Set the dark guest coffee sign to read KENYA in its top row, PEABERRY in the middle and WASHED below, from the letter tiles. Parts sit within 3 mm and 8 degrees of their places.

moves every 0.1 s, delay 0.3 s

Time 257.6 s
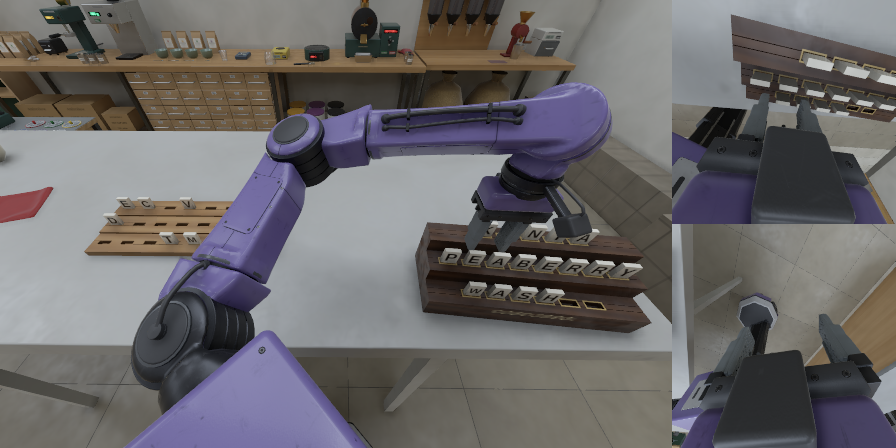C546 R655542205500600500558500418094e594526164 L560585323501600500600499492042e482548340 E545546

L437509524e438513505
L437510524e437515500
L437511523e438517495
L438511523500499501500e440521491
L438512523
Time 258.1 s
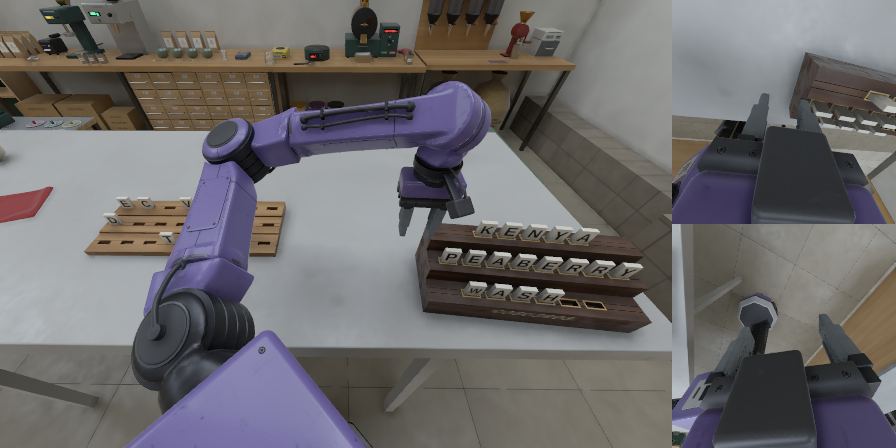C546 R655542205500600500558500418094e594526164 L532588334501600500600499493042e454553347 E545546

L438512524
L437512524500499502500
L437511523
L437509523
L437508522500499501500
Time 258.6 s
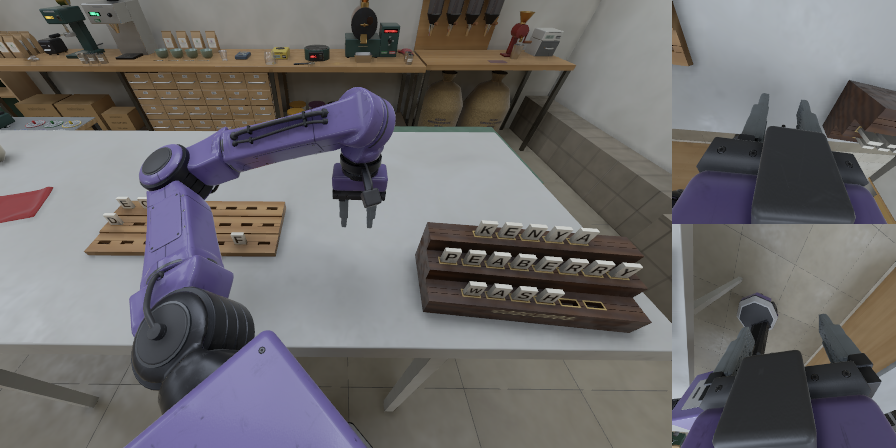C546 R655542205500600500558500418094e594526164 L504593344501600500600499494042e426562342 E545546

L436506521
L435505518
L435504516500499501500
L434504515e471511459
L434503515e474504459
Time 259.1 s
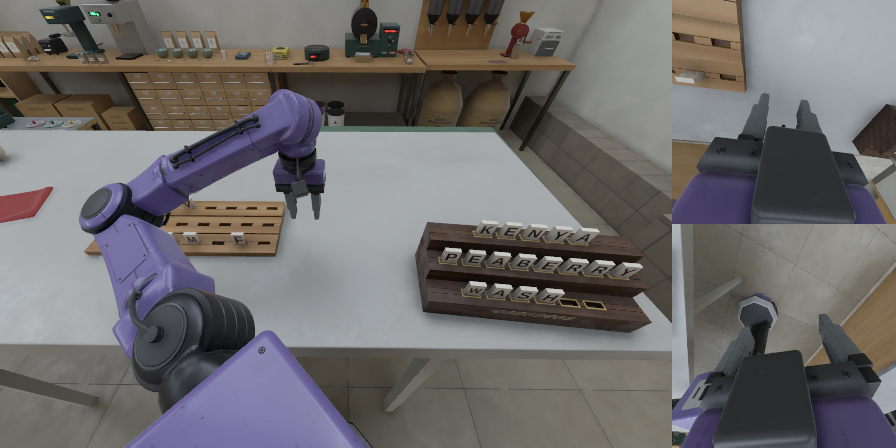C546 R655542205500600500558500418094e594526164 L476596354501600500600499495042e404572328 E545546

L434503515e476497458
L434502514500499501500e480494460
L434502514e485491465
L433502514e487490467
L433503515500499501500e491489474
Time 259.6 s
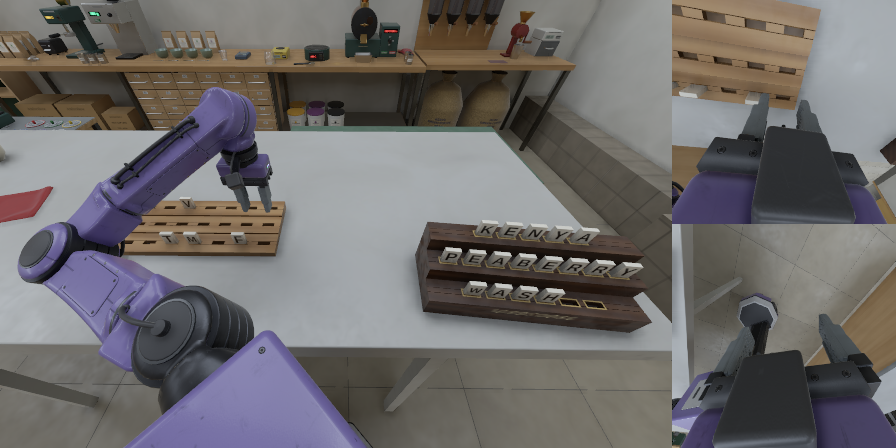C546 R655542205500600500558500418094e594526164 L447597361501600500600499496042e391577309 E545546

L433502515e494493480
L434502515e496494486
L434502514e497497489
L434503514e498495494
L433502514501499501500e500499500
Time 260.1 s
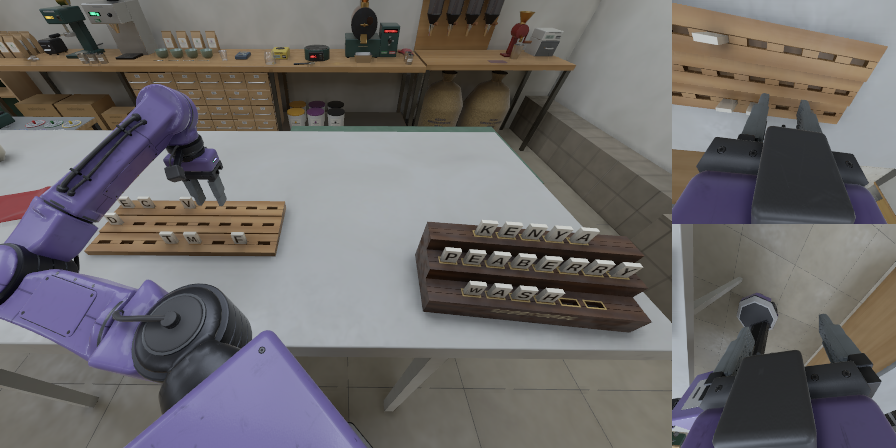C546 R655542205500600500558500418094e594526164 L417598367501600500600499497042e386573296 E545546

L433502514e501499505
L434502515500499501500e503500511
L434502515
L434501515500499502500
L435501514e508498527
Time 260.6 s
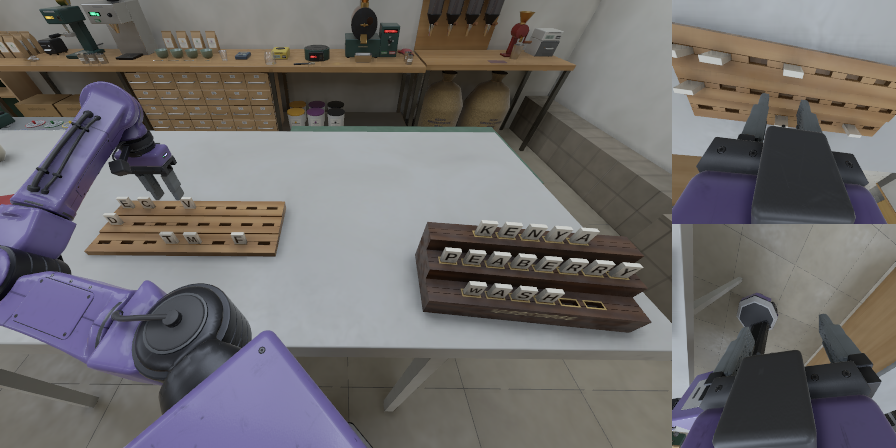C546 R655542205500600500558500418094e594526164 L387599374501600500600499498042e385572294 E545546

L439502513501499502500e513496532
L446504512e515494535
L458507509501499501500e516497530
L473508506
L485508503
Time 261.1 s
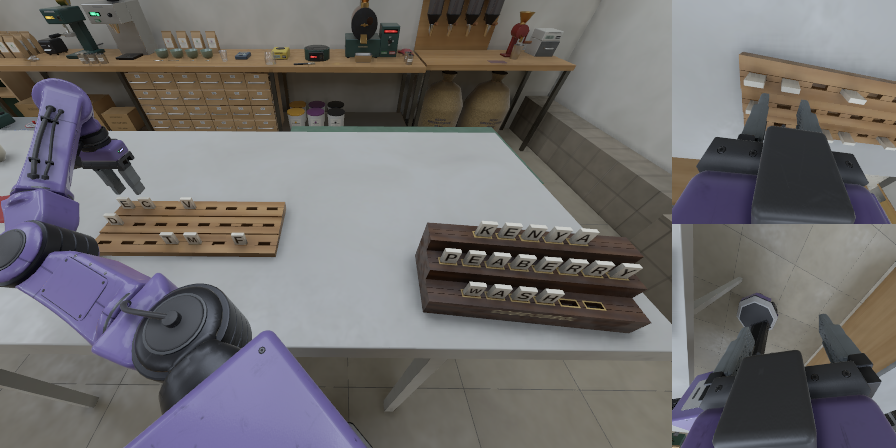C546 R655542205500600500558500418094e594527163 L359600380501600500600499499042e389571305 E545546

L493504501500500502500
hold
hold
hold
hold
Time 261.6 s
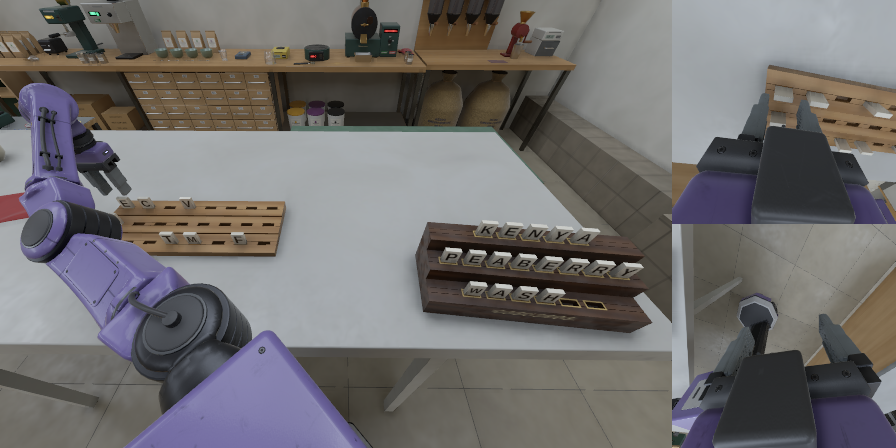C546 R655542205500600500558500418094e594526164 L349603382501600500600499500042e394570314 E545546

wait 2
L500509501
L501517501
L500521501
L500519500
L500513500
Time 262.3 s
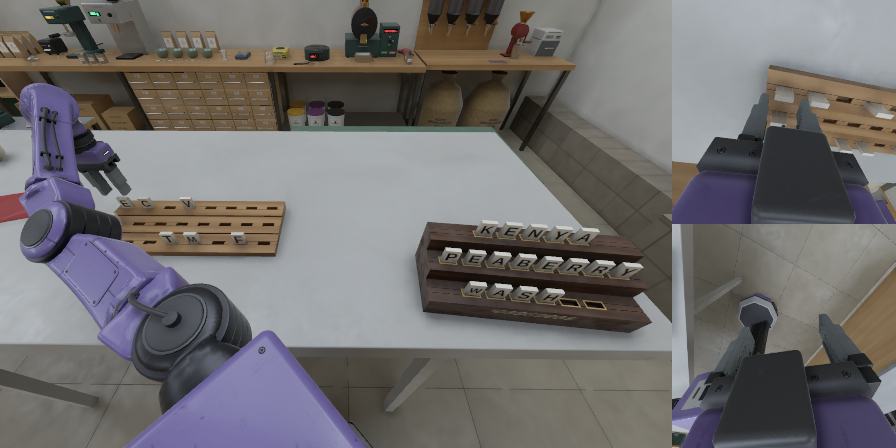C546 R655542205500600500558500418094e594526164 L349604382500600500600500500042e394570314 E545546

L500508500
hold
L501501500
hold
L500500500500500500472
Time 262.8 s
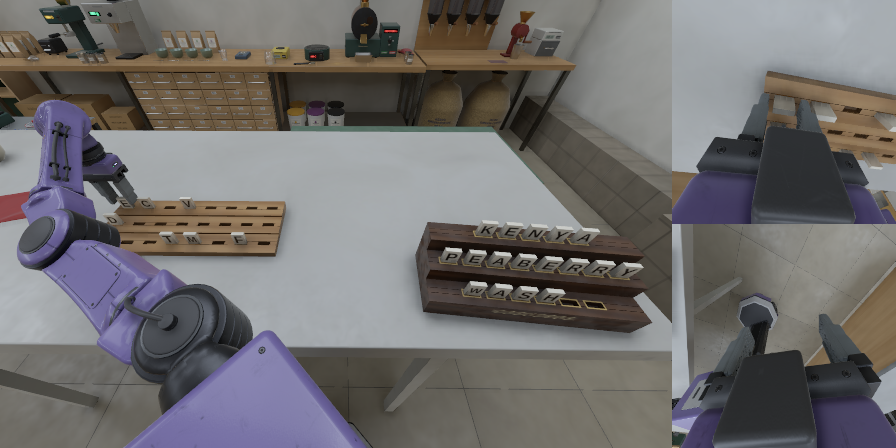C546 R655542205500600500558500418094e594526164 L349611382500600500600500500042e393573312 E545546

hold
hold
hold
L500499500
L500494500
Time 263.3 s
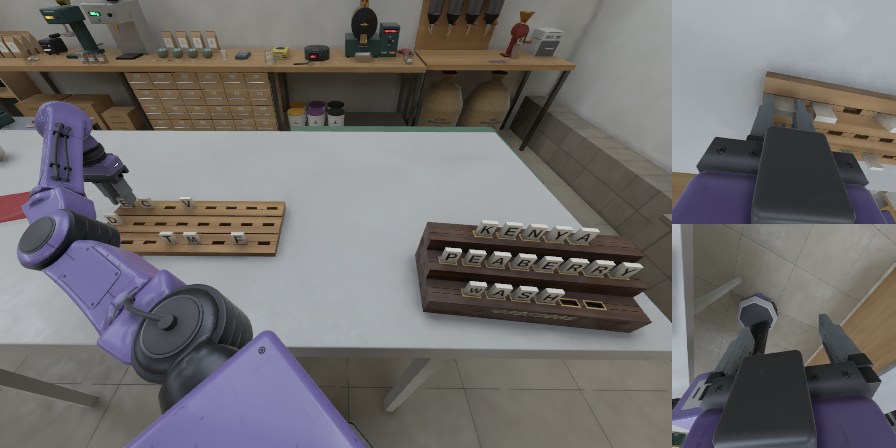C546 R655542205500600500558500418094e594526164 L349612382500600500600500500029e393573312 E545546

L501486500
L503471499
L507459498
L518456496
L530461494
L543474491e485484469
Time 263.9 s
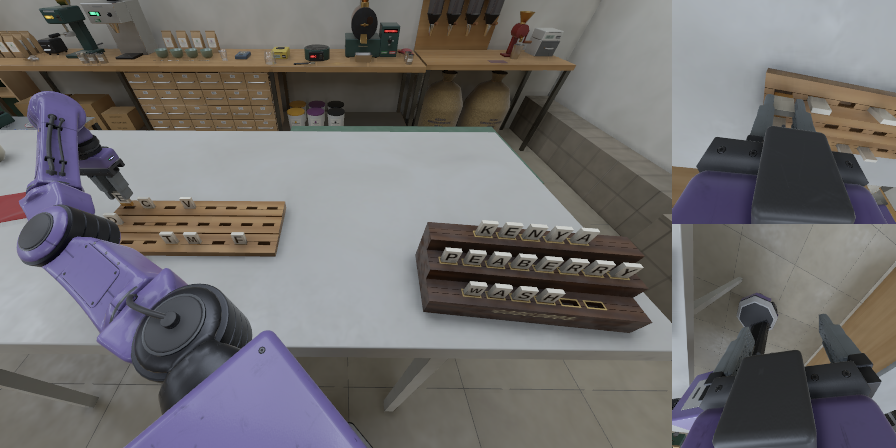C546 R655542205500600500558500418094e594526164 L350605382500600500600500500029e393571313 E545546

L551487489e485484462
L550499488e487487467
L543504490e492496477
L530507494
L518509497
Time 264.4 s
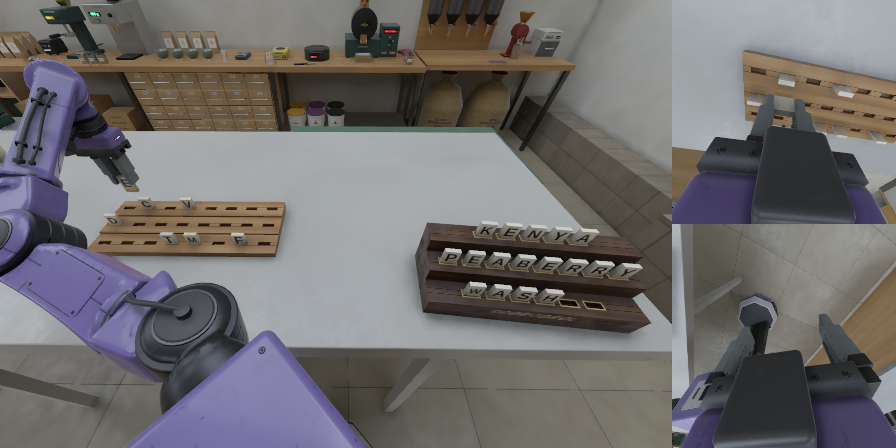C546 R655542205500600500558500418094e594526163 L366592379498600501600502500029e389565304 E545546

L508506499
hold
hold
hold
B500500499
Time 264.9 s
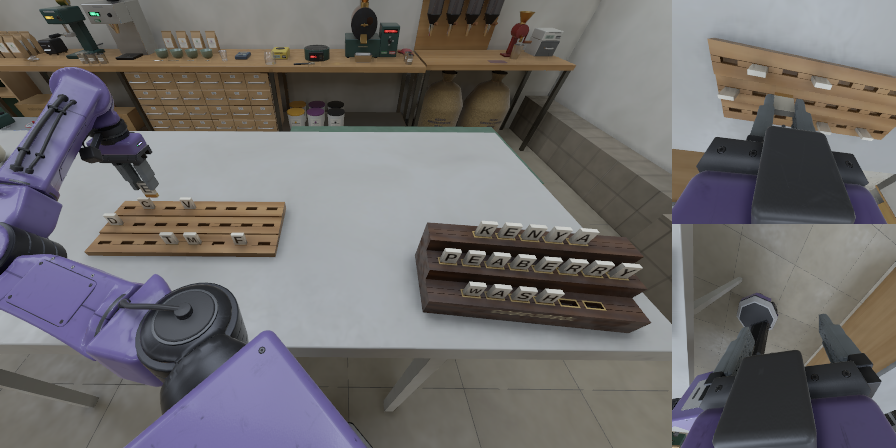C546 R655542205500600500558500418094e594527163 L376595377500600500600500500029e387565297 E545546

B500500490
B501500473
R500500499 L501500500 B502500454
R501501497 L503499500 B502500441
L504499500 B502500436
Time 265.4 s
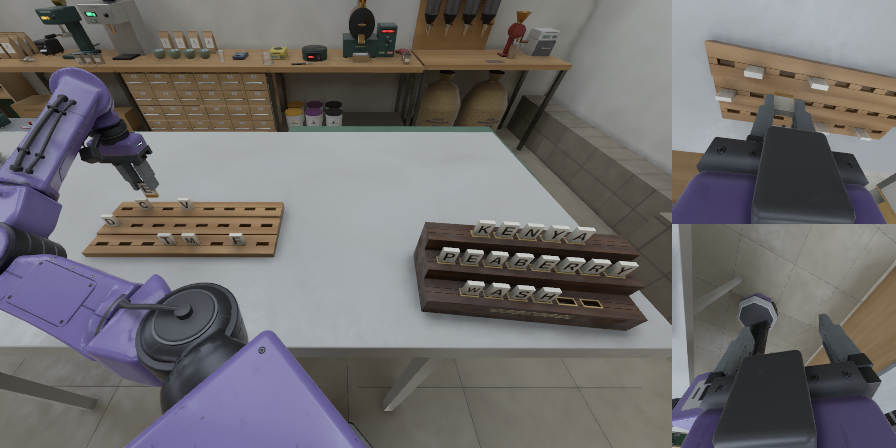C546 R655542205500600500558500418094e595527164 L376595377500600500600500500029e386565296 E545546

B502500438
B501500447
B501500462
R498498501 L497501500 B501500481
R499499502
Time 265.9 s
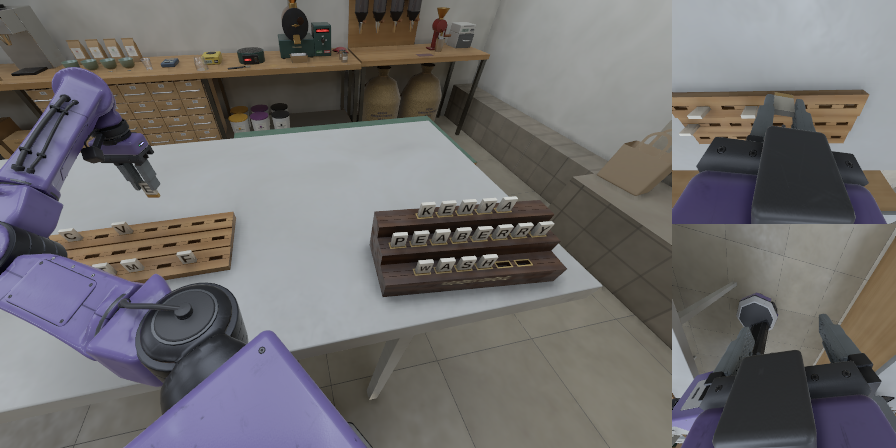C546 R655542204500600500558500418094e594527165 L376595377500600500600500500029e385565296 E545546

R500500503 L498500500
hold
hold
hold
hold
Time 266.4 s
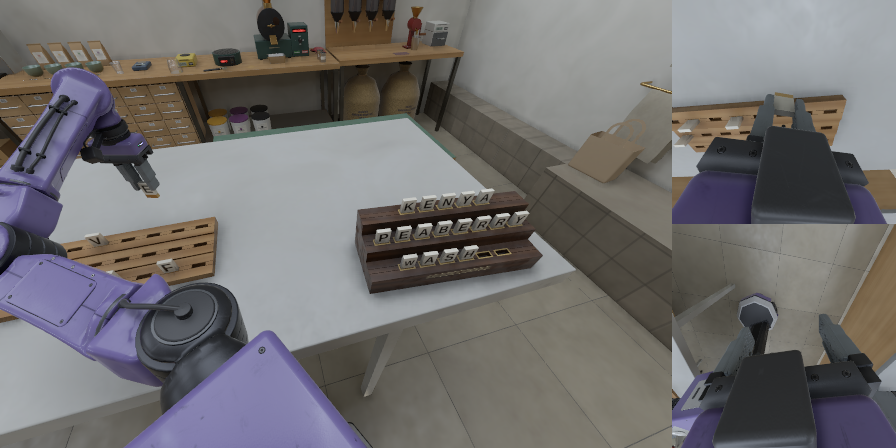C546 R655542205500600500558500418094e594527163 L376595377500600500600500500029e387565297 E545546

hold
hold
L507500499
L515499497500499500500
L531498493
L545498490500498500500
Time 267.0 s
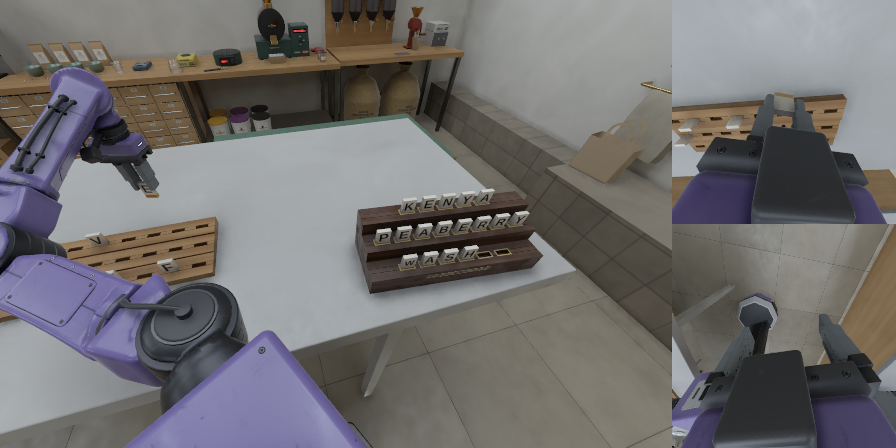C546 R655542205500600500558500418094e594527163 L376595377500600500600500500029e387565297 E545546

L557498488
L562498487e499492491
L564497487499499499500e501490497
L564496487e502490501
L564496487499498499500
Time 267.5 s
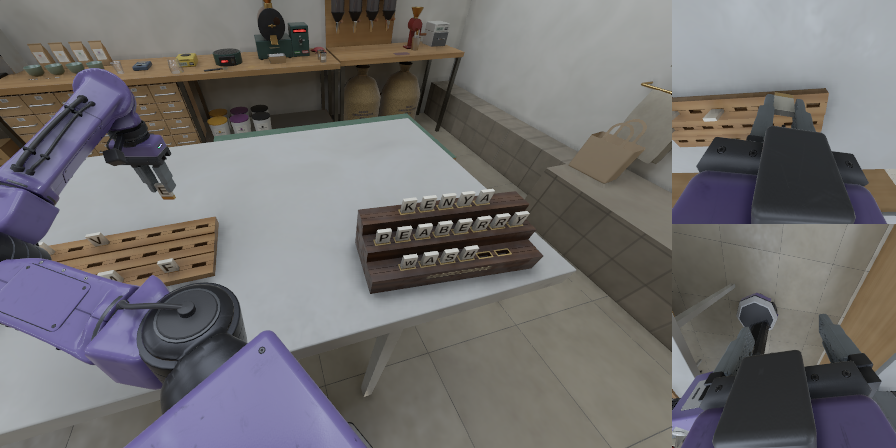C546 R655542205500600500558500418094e594527163 L391594374499600501600501502029e386562293 E545546

L565495486
L565495486500498499500
L565495486
L565495487500499499500
L565495487500499499500e511494528
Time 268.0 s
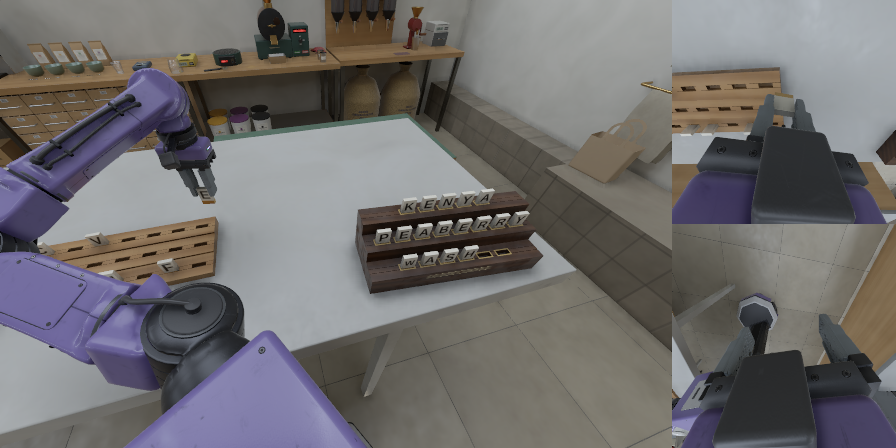C546 R655542205500600500558500418094e594527163 L419593368499600500600501504029e387557293 E545546

L565495488e514496533
L565495487500498499500e517505540
L565495487e521516548
L565494487e527530556
L564492487499499499500e539540563
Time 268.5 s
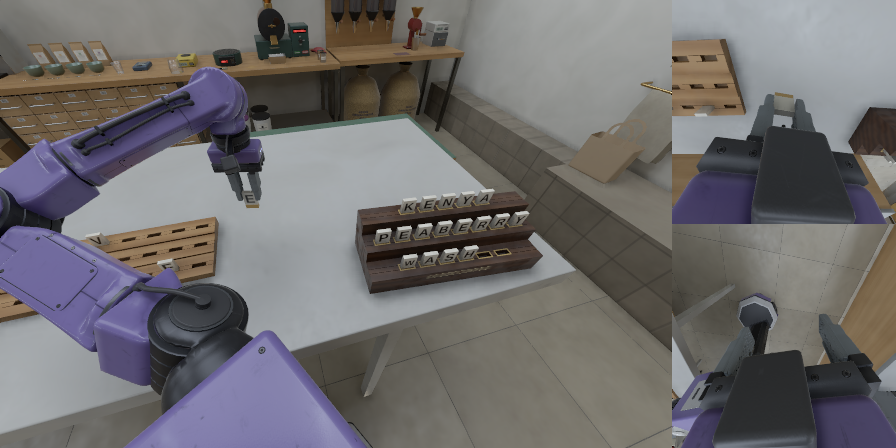C546 R655542205500600500558500418094e594527163 L449590362499600500600501505029e391552304 E545546

L563491488499498499500e550546563
Re500500500 L558490489e555539555
Re500500500 L553489491e552520541
Re499500500 L551485490501499500500e548499531
L553480489e548485525
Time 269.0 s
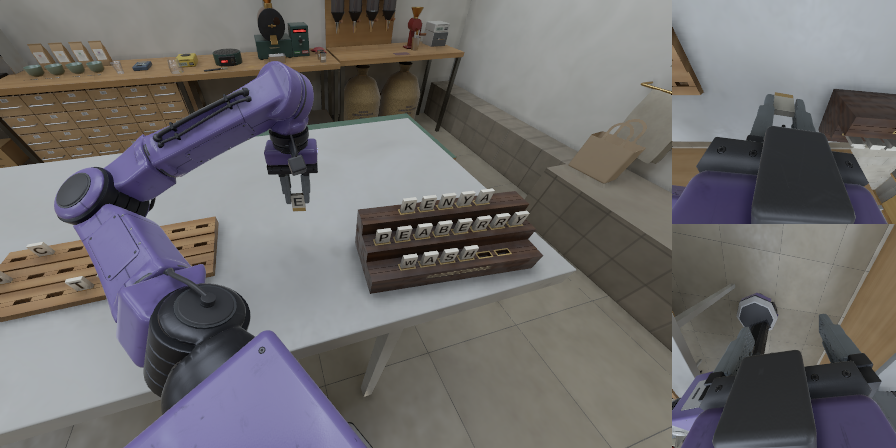C546 R655542205500600500558500418094e594527163 L477587356499600499600501508029e406565329 E545546

L557476488e550475521
L559476487500499499500e552470516
L561478488500498499500e552469511
L562483487e552470506
L563488487500498499500e553472502
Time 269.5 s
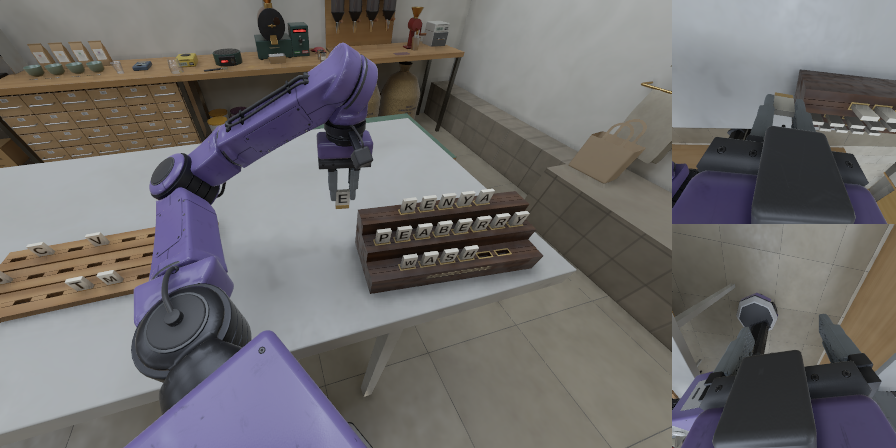C546 R655542205500600500558500418094e594527163 L502580352499600500600501509029e429566344 E545546

L564494487e552474497
L564500487e552476493
L564505487500499498500e551479490
L565508488500499498500e551480486
L565509488500498498500
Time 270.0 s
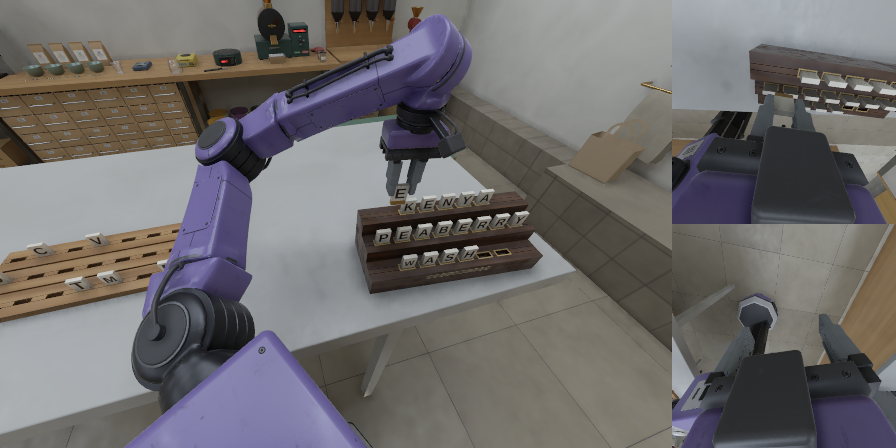C546 R655542205500600500558500418094e594527163 L530573346498600500599502512029e454551347 E545546

L564511488
L563515487500499498500
L558523488500499498500e552513481
L548536491e542522486
L535546494500498498500e528527494
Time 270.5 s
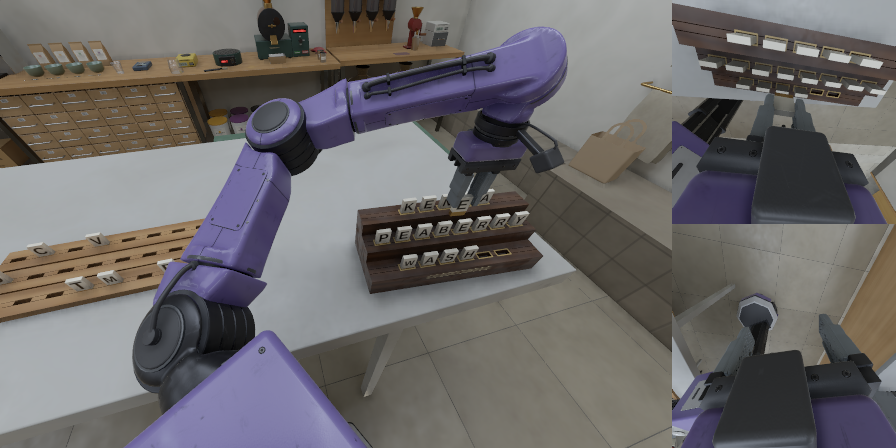C546 R655542205500600500558500418094e594527163 L559576340499600500599501514029e479543340 E545546

L520548497e514526501
L510541499e505523505
L503530500499499499500
L501519501
hold
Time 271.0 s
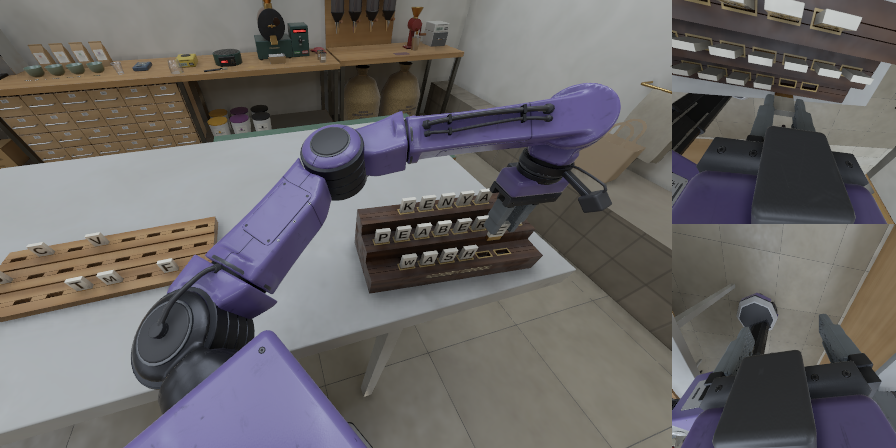C546 R655542205500600500558500418094e593527163 L578591336499600501599501517029e496551334 E545546

hold
hold
hold
hold
hold
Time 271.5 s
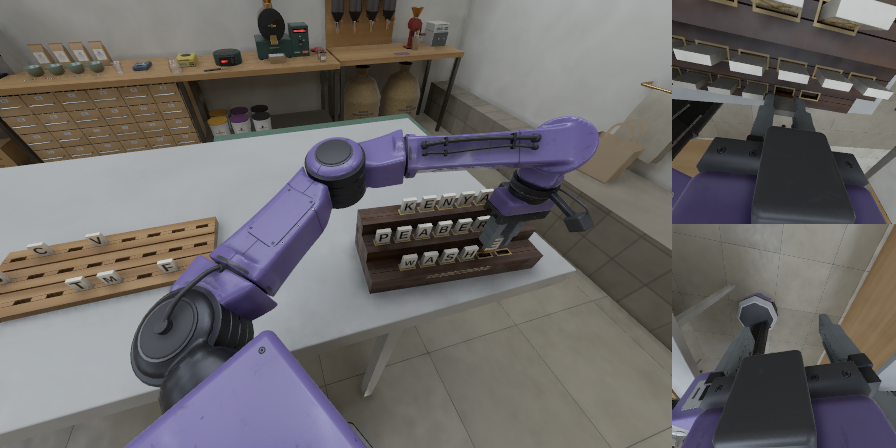C546 R655542205500600500558500418094e594527163 L580599336500600500598500518029e496555335 E545546

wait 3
L500501500
L500503500
L500506500
L500507500
L500507501
L500506501
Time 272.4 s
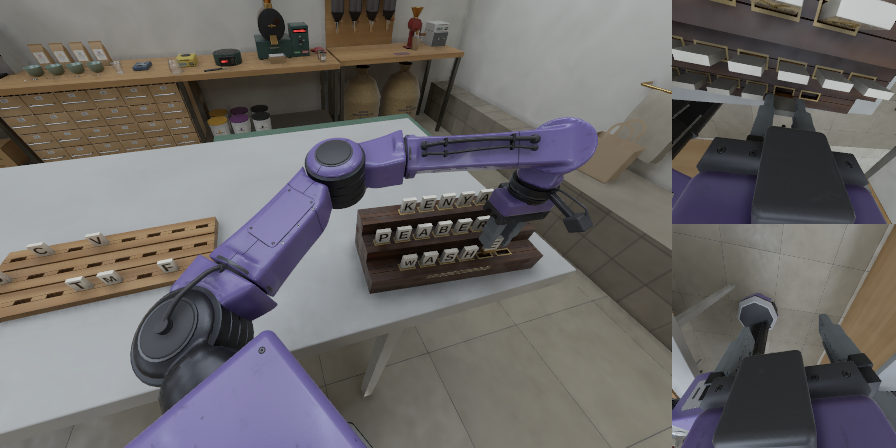C546 R655542205500600500558500418094e594527163 L580600336500600500598500518029e496555335 E545546

L500506500
L500506500
L499506500
L499506500
L500506500
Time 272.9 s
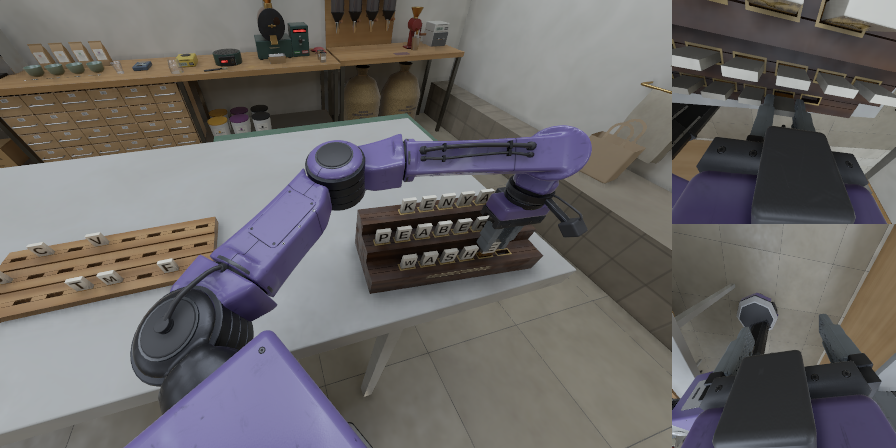C546 R655542205500600500558500418094e594527163 L580603336500600500598500518029e496556335 E545546

L500506500
L500505500
hold
hold
hold
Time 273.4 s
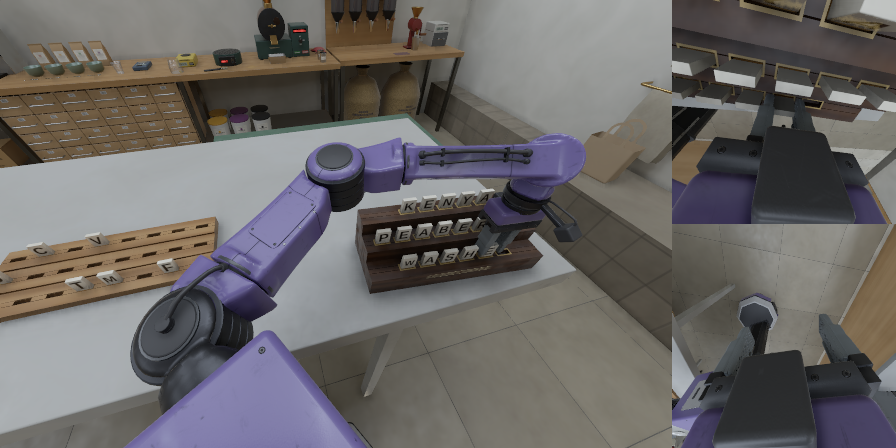C546 R655542205500600500558500418094e594527163 L580606336500600500598500518029e496558336 E545546

L500502500500500500510
L500502500500500500507
hold
hold
L499498500
L499493500
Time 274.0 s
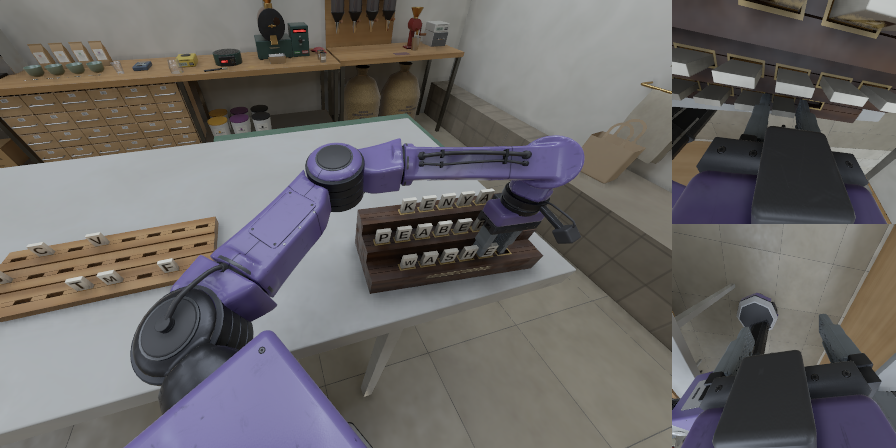C546 R655542205500600500558500418094e594527163 L580607336500600500598500518036e496558336 E545546

L499485500e501496499
L498470500e500489497
L495456501500499500506e498480495
L484448505e488473499
L471449509e477474505
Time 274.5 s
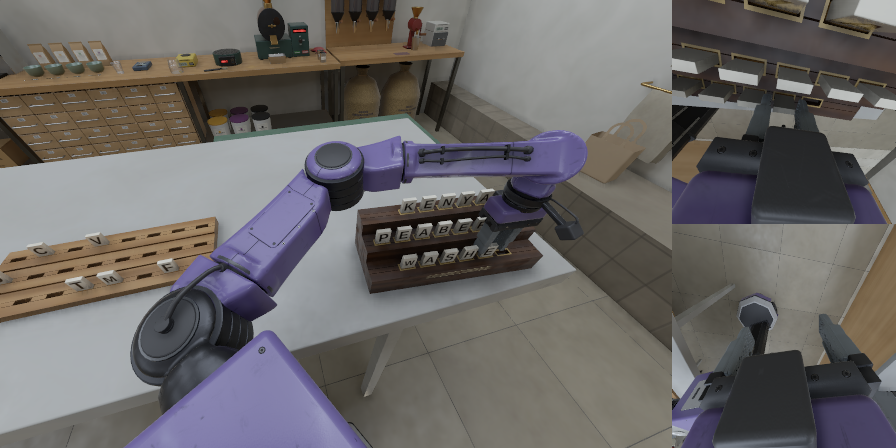C546 R655542205500600500558500418094e594527163 L580603336500600500598500517036e496557336 E545546

L456462515e461479514
L445476519e450488520
L438489523500499501500e443497522
L436495524e441502519
L436497524e441504514
